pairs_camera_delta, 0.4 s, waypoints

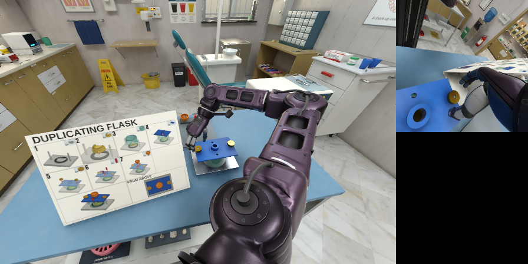R 1 48 564, 1 75 66, -70 47 -53, 55, tips 12 5 104, 20 73 106, 5 73 105, -8 34 55, -18 33 50. Base. Head -57 41. Camera 530, 0 -75 -66

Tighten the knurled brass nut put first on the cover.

position x=+1 y=+11 z=+7 grip=-14 thumb thumb_x=+0 thumb_y=+9 thumb_z=+0 index index_x=+0 index_y=-7 index_z=+0 middle middle_x=+0 middle_y=-8 middle_z=+0 little little_x=+0 little_y=+0 little_z=+0 | base forward=+0 left=+0 turn_left=+0.0
